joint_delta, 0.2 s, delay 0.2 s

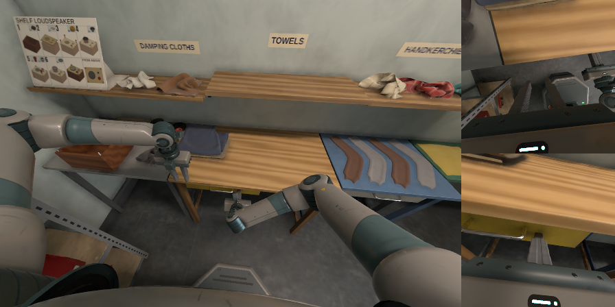R joints 55 7 -125 90 -5 -86 125, 572 6 676, 83 -1 -55, -1 -100 0, 0. L joints 87 52 -107 121 78 -74 70, 497 269 892, 0 0 -100, -1 -100 0, 38. Torso joints 763. Base. Camera 133 10 1487, 67 7 -74, 10 -100 0

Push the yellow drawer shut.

R495506494553502458504500 L499500500500499500501500 B500500500
